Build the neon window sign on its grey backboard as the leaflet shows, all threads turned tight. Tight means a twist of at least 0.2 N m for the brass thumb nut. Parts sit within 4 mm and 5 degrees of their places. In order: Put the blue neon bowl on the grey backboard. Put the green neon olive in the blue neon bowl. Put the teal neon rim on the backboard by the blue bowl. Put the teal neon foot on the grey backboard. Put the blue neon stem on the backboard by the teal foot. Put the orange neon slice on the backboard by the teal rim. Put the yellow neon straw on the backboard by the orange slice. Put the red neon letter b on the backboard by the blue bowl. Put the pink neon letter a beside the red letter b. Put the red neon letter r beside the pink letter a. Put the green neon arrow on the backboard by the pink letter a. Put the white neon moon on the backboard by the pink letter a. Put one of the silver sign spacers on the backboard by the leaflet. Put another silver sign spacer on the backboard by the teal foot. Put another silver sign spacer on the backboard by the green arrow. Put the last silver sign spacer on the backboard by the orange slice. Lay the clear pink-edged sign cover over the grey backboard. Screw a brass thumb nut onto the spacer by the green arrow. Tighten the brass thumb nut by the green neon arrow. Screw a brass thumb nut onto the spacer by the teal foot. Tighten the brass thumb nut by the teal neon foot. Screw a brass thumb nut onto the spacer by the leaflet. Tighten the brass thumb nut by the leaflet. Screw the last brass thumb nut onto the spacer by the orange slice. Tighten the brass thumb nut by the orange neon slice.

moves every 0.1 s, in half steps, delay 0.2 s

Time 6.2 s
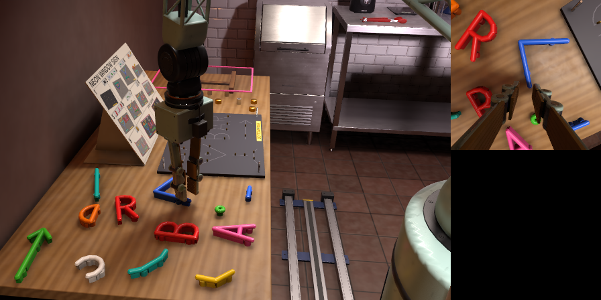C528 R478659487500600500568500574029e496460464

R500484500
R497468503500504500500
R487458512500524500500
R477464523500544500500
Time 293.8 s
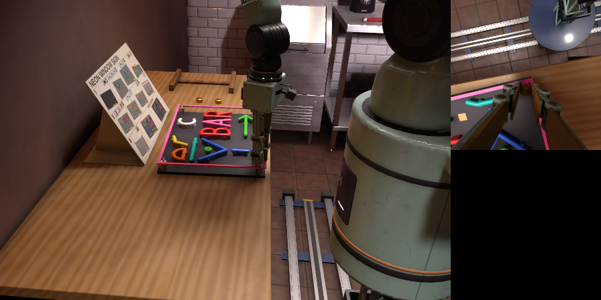C528 R528657528501600499451500413025e509459556

R503498500502514501500
hold
R499500502
hold
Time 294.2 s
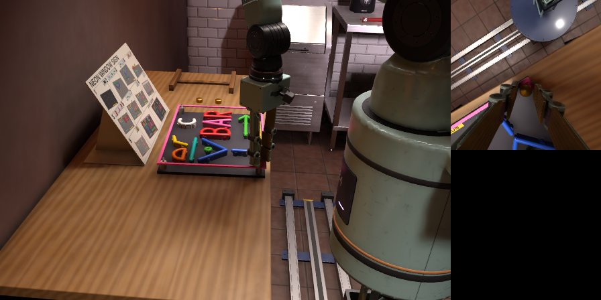C528 R529657528500600500430500428035e509459556

hold
hold
R500500500500466500500
R500500500500432500500
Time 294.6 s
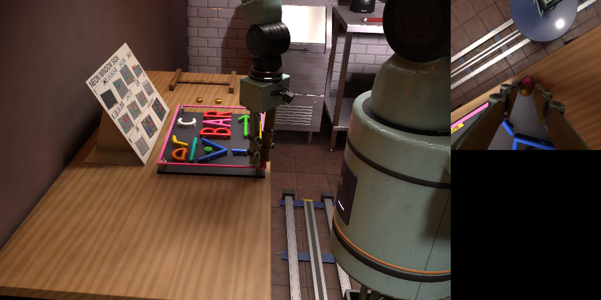C528 R528657528500600500431500428035e509459556

R500500500500418500500
R500500500500418500500
R500500500500418500500
R500500500500418500500
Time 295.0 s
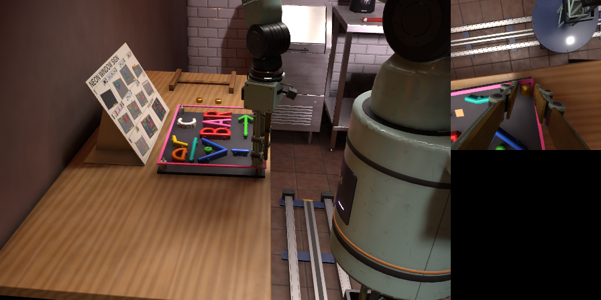C528 R528657528500600500471500404035e509459556

R500500500500420500500
R500500500501420498500
R500500500501418498500
R500500500500418500500
